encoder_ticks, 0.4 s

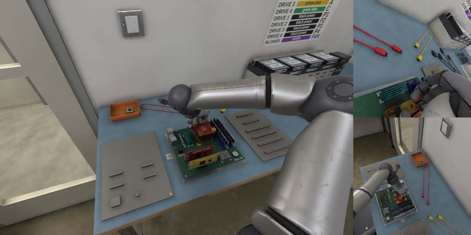R joints 153 52 25 115 85 88 -61, 450 -315 58, 0 1 -100, 24 -97 -1, 11, tips 15 23 90, 15 56 92, 6 36 62, -8 34 55. Torso joints 651. Base. Head -30 42. Camera 123 -43 475, 64 -37 -67, -50 -87 0
3792,2643,2336,3353,3017,3047,1355,11,15,23,90,15,56,92,6,36,62,-8,34,55,651,0,0,2048,1706,2525

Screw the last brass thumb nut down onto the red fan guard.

3860,3030,2419,3447,2839,2914,630,11,15,23,90,15,56,92,6,36,62,-8,34,55,651,0,0,2048,1705,2525
